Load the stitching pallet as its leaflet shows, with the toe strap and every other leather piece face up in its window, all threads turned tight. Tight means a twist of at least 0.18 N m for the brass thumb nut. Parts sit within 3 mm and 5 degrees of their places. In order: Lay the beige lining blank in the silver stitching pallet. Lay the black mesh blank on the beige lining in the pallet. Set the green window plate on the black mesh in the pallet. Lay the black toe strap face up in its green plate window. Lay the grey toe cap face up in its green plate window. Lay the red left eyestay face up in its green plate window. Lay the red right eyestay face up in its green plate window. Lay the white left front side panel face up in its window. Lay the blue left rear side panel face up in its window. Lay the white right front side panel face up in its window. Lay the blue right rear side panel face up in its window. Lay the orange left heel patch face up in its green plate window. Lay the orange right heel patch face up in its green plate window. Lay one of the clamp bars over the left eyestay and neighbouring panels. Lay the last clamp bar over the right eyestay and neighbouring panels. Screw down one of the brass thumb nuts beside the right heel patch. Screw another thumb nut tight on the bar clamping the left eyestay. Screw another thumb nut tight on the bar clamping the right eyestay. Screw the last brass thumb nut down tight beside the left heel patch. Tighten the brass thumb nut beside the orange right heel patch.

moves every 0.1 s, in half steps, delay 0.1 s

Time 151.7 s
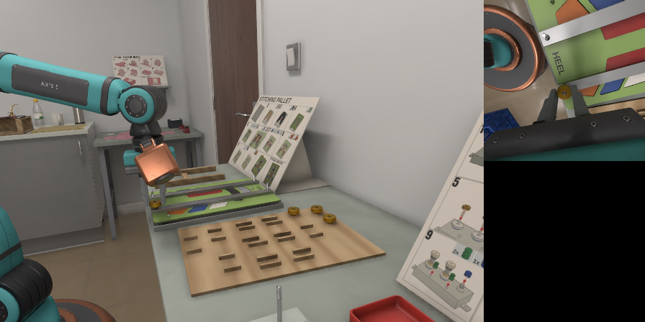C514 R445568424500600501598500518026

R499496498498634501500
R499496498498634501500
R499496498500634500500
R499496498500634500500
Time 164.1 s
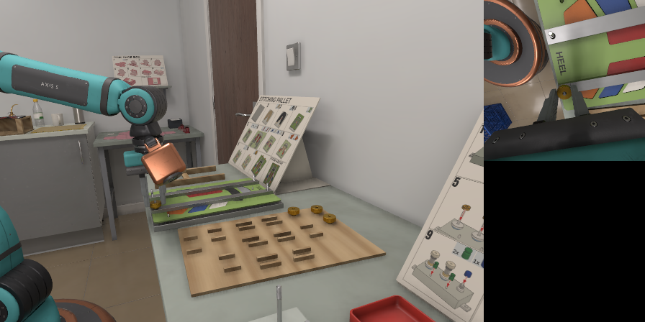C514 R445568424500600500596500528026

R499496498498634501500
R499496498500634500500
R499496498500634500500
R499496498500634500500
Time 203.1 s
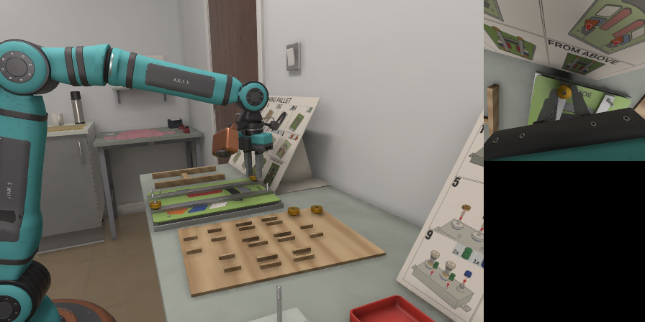C514 R506568472501600500569500427026

hold
R496498501501520502500
hold
hold
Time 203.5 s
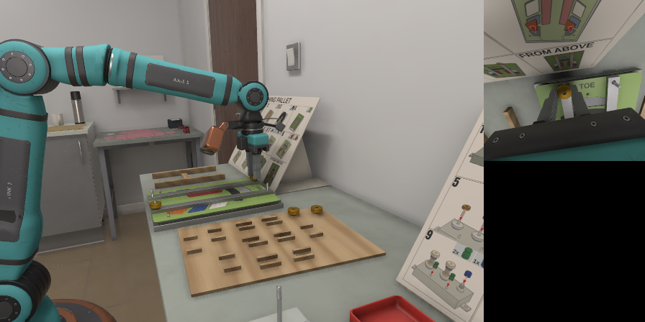C514 R506568472501600500542500409026

hold
R497498500500456500510
R497498500500410500506
R497498500500374500500
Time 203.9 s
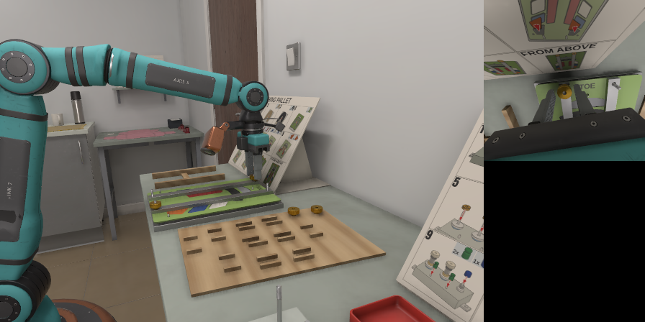C514 R506568472500600500551500414036

R498496501500362500500
R498496501500360500500
R497496500499358498500
R497498500499358498500
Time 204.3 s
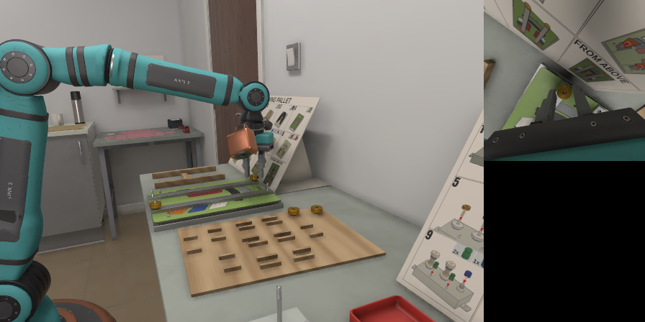C514 R506568472499600501596501474032

R496498501499358498500
R496496501500358500500
R497496500502366499500
R497496500502402499500
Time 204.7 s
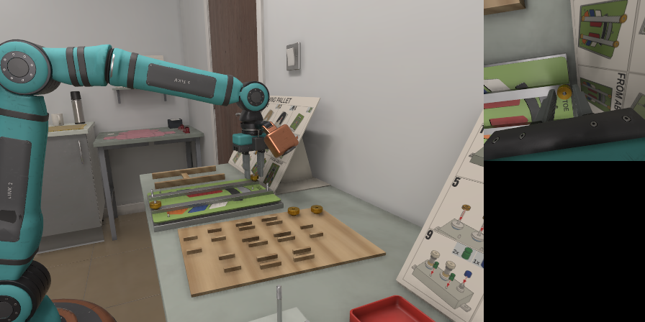C514 R506568472499600500586501552032

hold
hold
hold
hold
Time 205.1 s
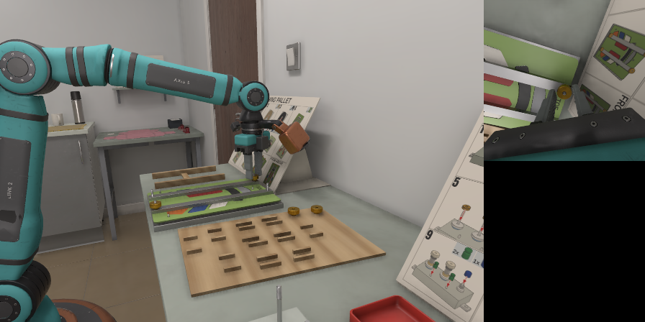C514 R506568472500600500564500577032

R498498501500500500500
hold
R498498501500524500489
R497496500500566500500
R497496500500608500500
R498496501500630500500
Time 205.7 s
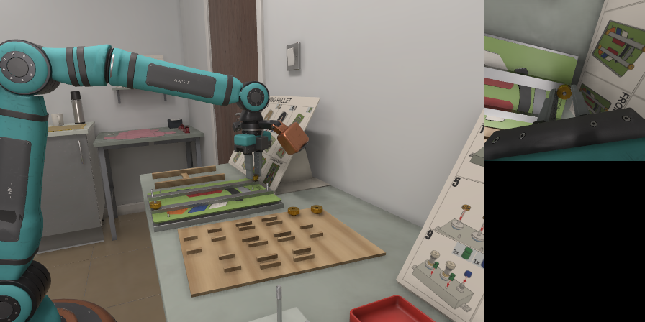C514 R506568472499600500573500568026

R497496500500640500500
R497496500500642500500
R497496500500642500500
R497496500498642501500
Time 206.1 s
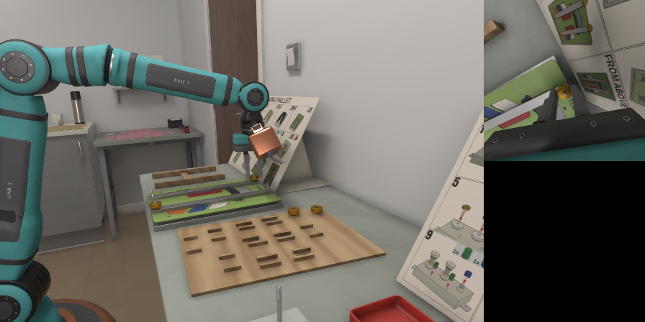C514 R506568472500600501600500499026

R497496500498640501500
R497496500498642501500
R497496500500618500500
R497496500500576500500
